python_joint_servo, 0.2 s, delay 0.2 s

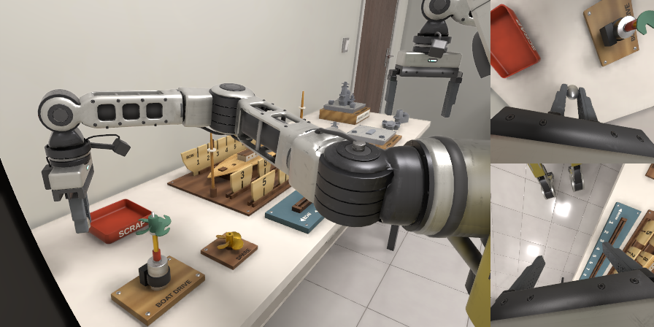R joints 126 8 -95 77 125 -98 70, 403 17 1094, 0 0 -100, 0 100 0, 110. L joints 99 35 83 83 83 93 170, 156 668 920, 0 -1 -100, -94 -33 0, 20. Torso joints 321. Base. Camera -372 328 1265, 92 7 -38, 9 -100 1
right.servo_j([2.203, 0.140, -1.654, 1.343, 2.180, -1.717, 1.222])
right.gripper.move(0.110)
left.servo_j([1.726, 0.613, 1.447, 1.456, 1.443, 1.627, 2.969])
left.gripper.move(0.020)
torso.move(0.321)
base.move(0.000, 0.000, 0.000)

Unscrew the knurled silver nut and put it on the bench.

left.servo_j([1.592, 0.668, 1.683, 1.382, 1.534, 1.453, 2.949])
left.gripper.move(0.009)
